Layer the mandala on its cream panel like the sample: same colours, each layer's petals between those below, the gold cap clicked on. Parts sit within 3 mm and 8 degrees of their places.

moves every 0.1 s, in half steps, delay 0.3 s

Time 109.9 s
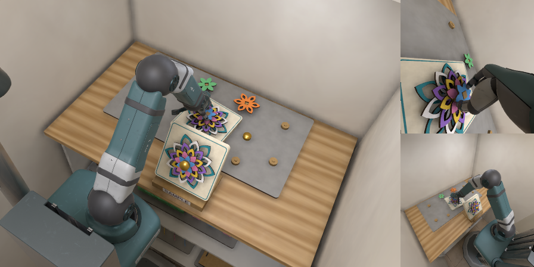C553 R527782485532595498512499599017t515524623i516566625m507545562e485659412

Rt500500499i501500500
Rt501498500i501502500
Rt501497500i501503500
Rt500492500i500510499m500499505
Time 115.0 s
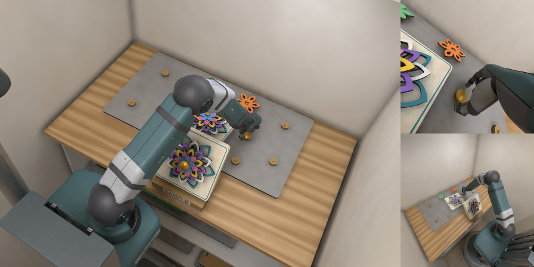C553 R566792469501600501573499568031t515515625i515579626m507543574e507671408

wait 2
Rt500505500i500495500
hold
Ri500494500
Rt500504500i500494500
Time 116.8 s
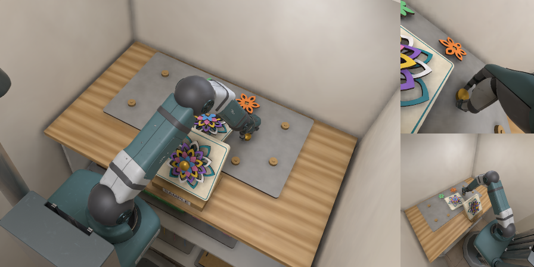C553 R566794469501600501573499568016t515524624i515566625m507543572e508673409

R487426504499498501500t501510498i502489497m500500497
R470424512499494501500
R446440521500490500500m500500497
R420466531500486500500
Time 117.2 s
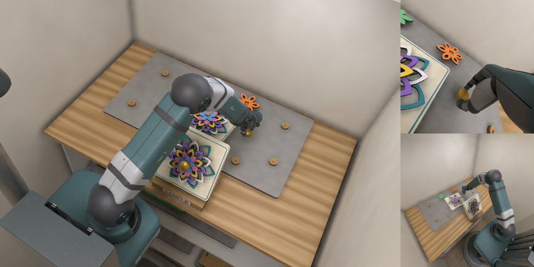C553 R566786469501600501573498568015t515525624i515567626m507543568e505668406

R405488537500482500500
R401496541500480500500m500501498
R407500538500482500500
R415500533499484501500
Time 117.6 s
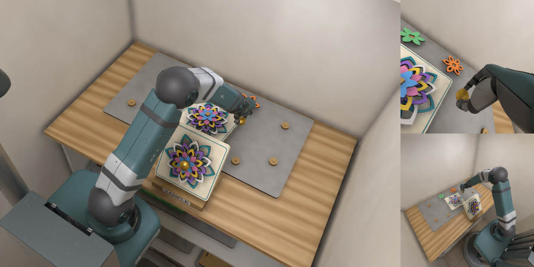C553 R556773473501600501568499573015t515524624i515566625m507543565e496659403

R428502529499486501500
R443504524500488500500
R460506519500492500500
R477510511501496501500
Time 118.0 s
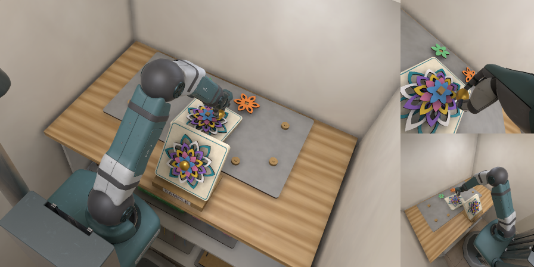C553 R536773481501600501557499582016t515524624i515566625m507544563e488656405

R489510505
hold
R497500500
hold
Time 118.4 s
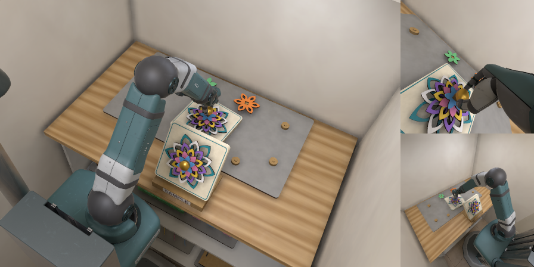C553 R528774484501600501552499585016t515524624i515566625m507544563e485656407

hold
hold
hold
hold
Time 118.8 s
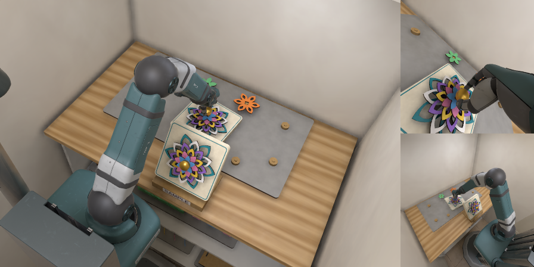C553 R527775484500600501552499585016t515524624i515566625m507544563e485656408

R501506501
R503512503
R503514503
R503512500
R501510499
R499510499
hold
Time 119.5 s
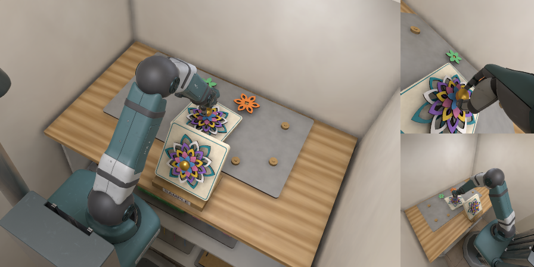C553 R527777485500600501552499585016t515524624i515566625m507544563e486658409

R500502500
hold
hold
R499498499t501505499i501495499
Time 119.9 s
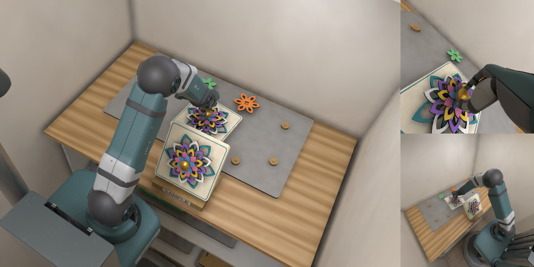C553 R527779485500600501552499585016t515524624i515566625m507544563e486658410

R499496499t499500500i500499500
R500492497t500498500i500502500
R500488500t500496500i500504500
R503482506t500496500i500504500
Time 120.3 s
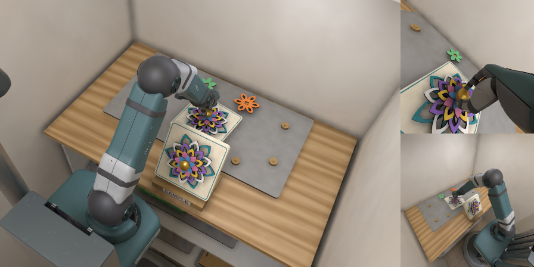C553 R527779485500600501552499585016t516524624i515566625m507544563e486658410

R508478514
R515482522t500499500i500503500m500499505
R518490527t500501500m500498507
R514500520m499499509
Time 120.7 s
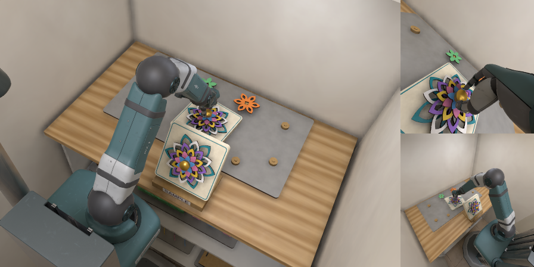C553 R527776485500600501552499585022t515521624i515570626m507544563e486657409

R507506510
R503510503m499501504
R501510501
R500514500
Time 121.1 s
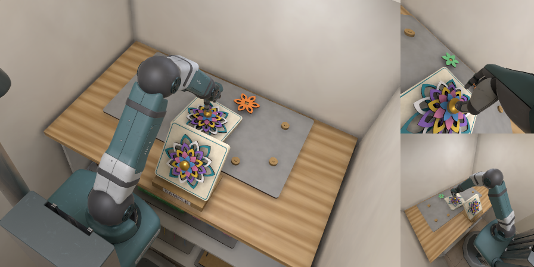C553 R530774490500600501552499585022t515520624i515573626m507543570e486659410

R500520500
R500526500
R500530500
R501534499
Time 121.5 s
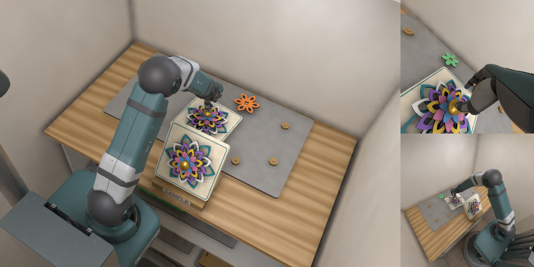C553 R531775490500600501552499585023t515520624i516573626m506543573e487660411

R501536499t500502501
Rt500503501
R500534497
R500524497
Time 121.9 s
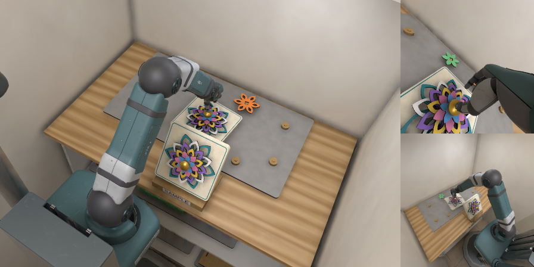C553 R531775490500600501552500585024t515519624i516573626m506543573e487660412

R499514499t500503501
R500502500t500503501
R499494496
R492492486
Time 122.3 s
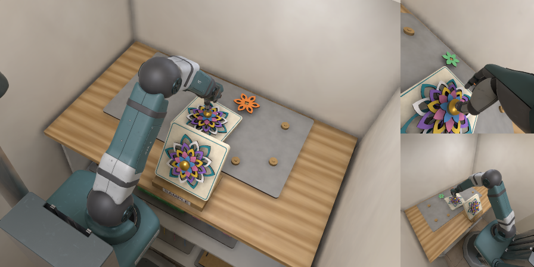C553 R531775490499600500552501585024t515520624i516573626m506543573e487660411

R485496473t500501500
R484508471t500498500
R488516478m500500501
R493522490
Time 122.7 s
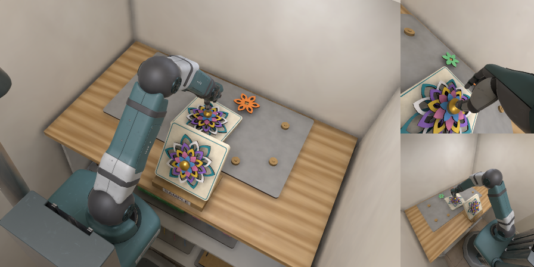C553 R530774489500600501552500585021t515522625i516573626m506543573e486658410

R497522497
R499516499
R500508500
R500504500
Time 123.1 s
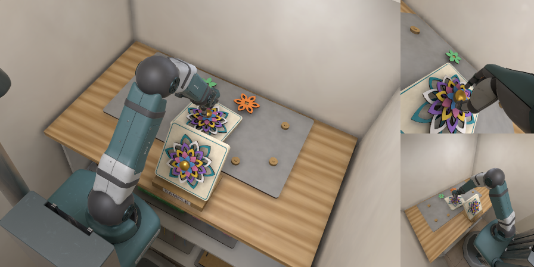C553 R527777485501600501552499585022t515521625i516573626m506543574e486657409

hold
hold
hold
Rt500507500i500494500
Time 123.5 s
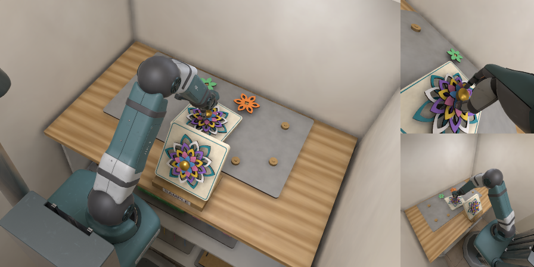C553 R527779485500600501552499585023t515520625i516573626m506543574e486659410

hold
Rt500507500
Rt500502499i500494499
Rt500505499i500496499m500500499
Rm500500498
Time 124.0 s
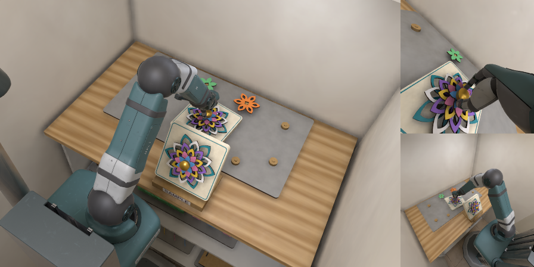C553 R527779485500600501552499585017t515525625i516569626m506543574e486659410

Rt500505499m500500497
hold
R500498500
R500494500
R500492500
R500490500
hold
R501496499
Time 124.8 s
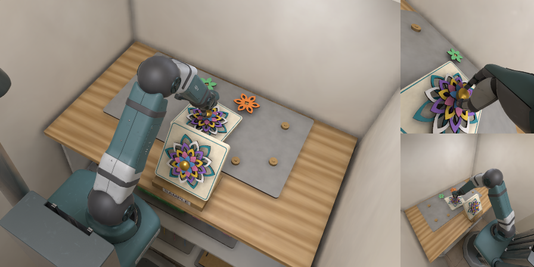C553 R527779485500600501552499585016t515525625i515569626m506543571e486658410

Rm500500499
R500500500
hold
hold
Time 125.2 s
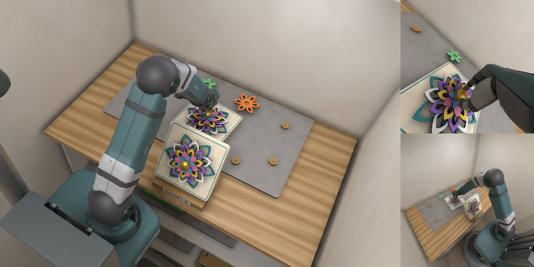C553 R527778485501600501552499585013t515527624i516567625m506543571e486658409

hold
Rt500501500i500499500
Rt500499500i500501500
Rt500496500i500504500
Rt500494500i500506500
Rt500483500i500517500m500500502
Rt500482500i500517500
Rm500500503
hold
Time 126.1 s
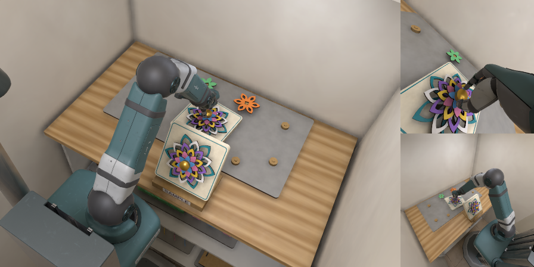C553 R527778485500600501552499585019t515523625i516571625m506543570e486658409

Rm500500502
hold
hold
hold
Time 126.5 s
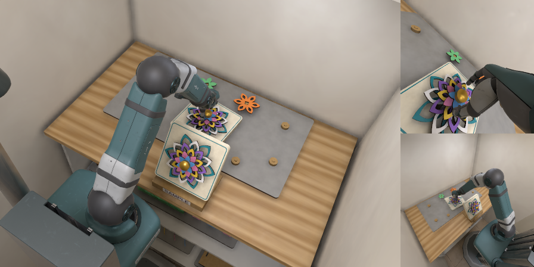C553 R527778485500600501552499585043t515506625i516587625m506543573e486658409

hold
R500496500
R500482500
R499464496
R491444481
R481430468
R477422461
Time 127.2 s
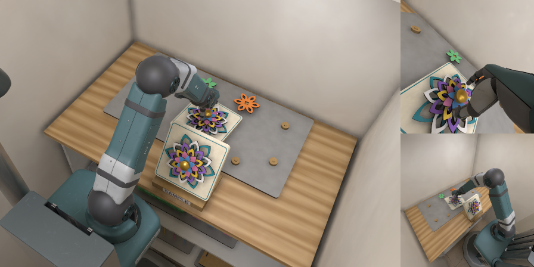C553 R527776485500600501552499585044t515506624i516587625m506543574e485657408

R477422458
R480430461
R481440465
R484452474
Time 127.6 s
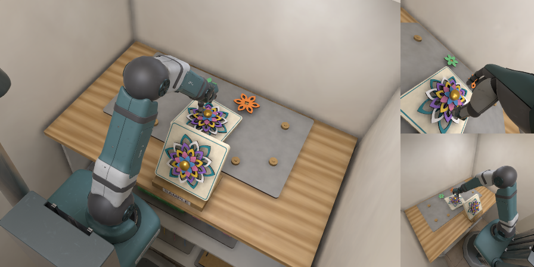C553 R524762479501600502552498585044t515506624i516587625m506543574e479648398

R489464480
R493474487
R495484491
hold
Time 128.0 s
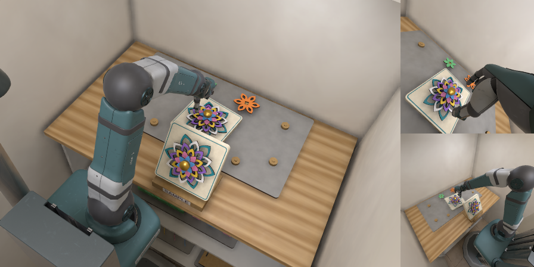C553 R520749471501600502552498585044t515506624i516587625m506543574e472642385

R499498499500500500500
hold
hold
hold
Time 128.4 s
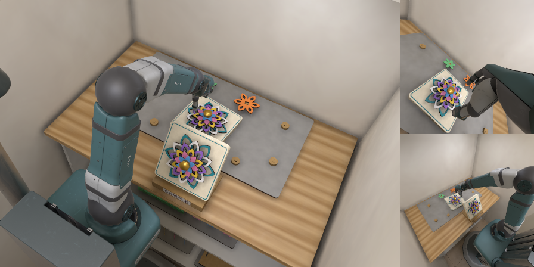C553 R518745469501600501552499585044t515506624i516587625m506543574e469640382

hold
hold
hold
hold
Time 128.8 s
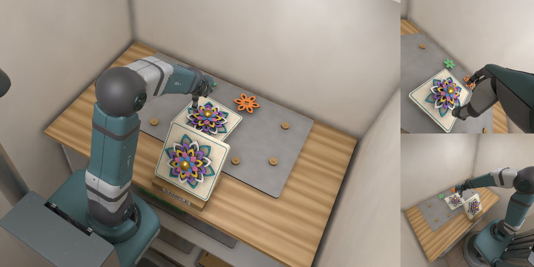C553 R518745469501600501552499585044t515506624i516587625m506543574e469640382

hold
hold
hold
hold
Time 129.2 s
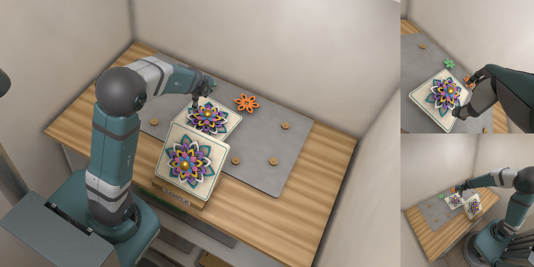C553 R518745469501600501552499585044t515506624i516587625m506543574e469640382

done
